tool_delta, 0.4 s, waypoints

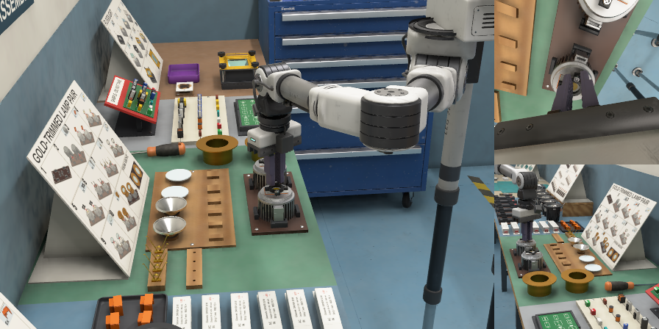R 45 653 1291, 0 100 0, 81 0 59, 14. Base. Camera 741, -1 43 90, 100 2 0

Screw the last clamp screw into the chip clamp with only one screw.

R499500502499500412501 B500500500
